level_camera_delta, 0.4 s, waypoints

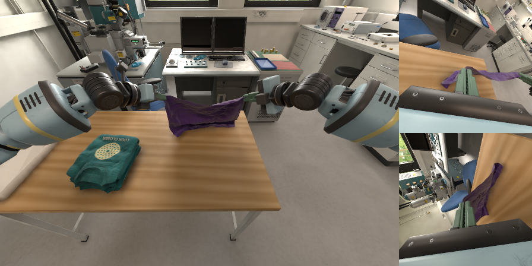R 181 284 477, -48 50 72, 28 87 -41, 2. L -143 284 478, 48 50 72, 87 -37 -32, 2. Base. Head 0 45. Camera 516, 0 70 71, 100 0 0

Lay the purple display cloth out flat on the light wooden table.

R499553438494499496498 L500554439518527539498 B500500500
